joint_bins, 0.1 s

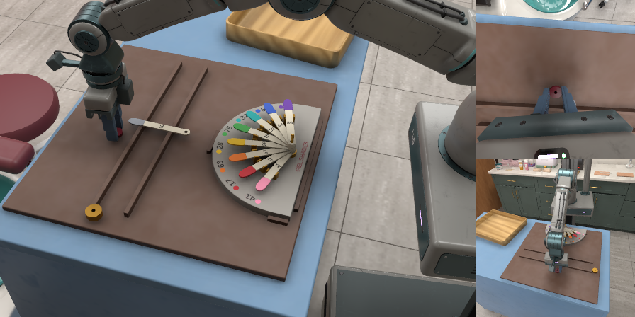R joints -3 62 -5 56 5 63 -3, 739 4 910, -1 -1 -100, 1 -100 1, 23. Torso joints 564. Camera 401 770 1657, 9 -69 -71, -99 -14 2

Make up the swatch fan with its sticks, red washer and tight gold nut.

128 124 128 127 128 133 128 0 128
